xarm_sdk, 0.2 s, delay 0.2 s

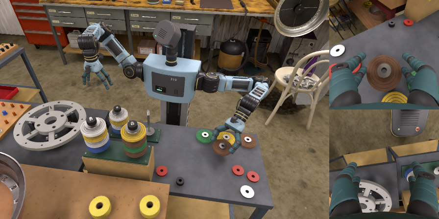R 329 -314 985, 0 0 -100, 0 100 0, 112, tips 19 -66 131, 19 66 131, -19 66 131, -19 -66 131. L 436 351 861, 68 -36 -65, -47 -88 0, 77, tips 19 46 131, 19 -46 131, -19 -48 131, -19 49 131. Base. Camera 1088 274 1610, -71 -21 -67, -29 96 1
right.set_servo_cartesian([328.7, -314.2, 985.0, -180.0, -0.1, -180.0])
right.set_gripper_position(850)
right.move_thumb(18.6, -65.8, 131.2)
right.move_index(18.6, 65.7, 131.2)
right.move_middle(-18.6, 65.7, 131.2)
right.move_ring(-18.6, -65.7, 131.2)
left.set_servo_cartesian([436.4, 351.2, 860.7, 179.9, -49.8, -27.7])
left.set_gripper_position(584)
left.move_thumb(18.6, 46.5, 131.2)
left.move_index(18.6, -46.5, 131.0)
left.move_middle(-18.6, -48.1, 131.0)
left.move_ring(-18.6, 48.5, 131.0)
base.move(0.0, 0.0, 0.0)

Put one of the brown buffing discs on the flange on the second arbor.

right.set_servo_cartesian([329.1, -314.4, 984.8, -180.1, -0.1, -180.0])
left.set_servo_cartesian([434.1, 247.2, 914.1, 179.8, -49.9, -38.9])
left.set_gripper_position(594)
left.move_thumb(18.6, 46.8, 131.2)
left.move_index(18.6, -47.2, 131.0)
left.move_middle(-18.6, -44.1, 131.0)
left.move_ring(-18.6, 44.5, 131.0)
